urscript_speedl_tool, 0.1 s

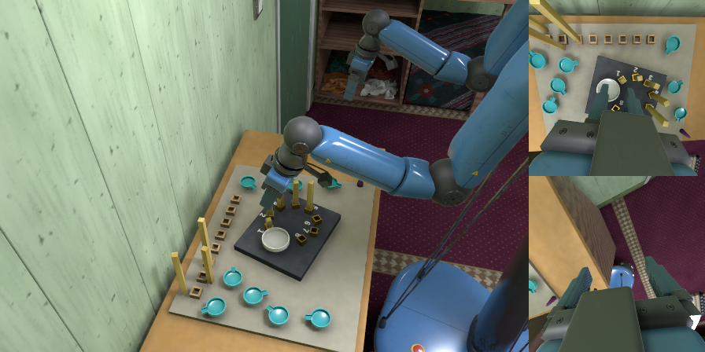R 261 782 1225, -15 98 8, 47 0 88, 94. L -9 756 725, -30 94 16, 44 -1 90, 29. Camera 935, -2 69 73, 100 3 0

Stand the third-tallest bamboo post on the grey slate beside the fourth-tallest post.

speedl(in_tool([0.000, 0.000, 0.000, 0.00, 0.00, 0.00]), a=5) # right
rq_move(0) # right
speedl(in_tool([0.085, -0.193, 0.039, 0.06, 0.00, -0.06]), a=5) # left
rq_move(175) # left
